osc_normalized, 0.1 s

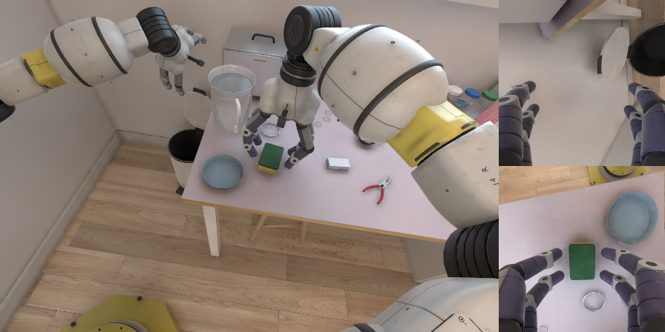R 708 -437 803, -12 4 -99, 10 100 3, 86, tips 29 -56 235, 29 56 234, -29 56 234, -29 -56 235. L 1093 -3 791, 71 13 -69, -70 24 -68, 202, tips 29 117 234, 29 -117 235, -29 -117 235, -29 117 234. Camera 246 -409 1333, 59 5 -81, 20 -97 9

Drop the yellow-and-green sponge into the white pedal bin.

[-0.005, 0.004, -0.041, 0.000, 0.000, 0.000, 0.15, 0.000, 0.000, 0.000, 0.000, 0.000, 0.000, 0.000, 0.000, 0.000, 0.000, 0.000, 0.000, 0.000, 0.001, 0.000, 0.000, 0.000, 0.000, -1.00, 0.000, 0.000, 0.000, 0.000, 0.000, 0.000, 0.000, 0.000, 0.000, 0.000, 0.000, 0.000]
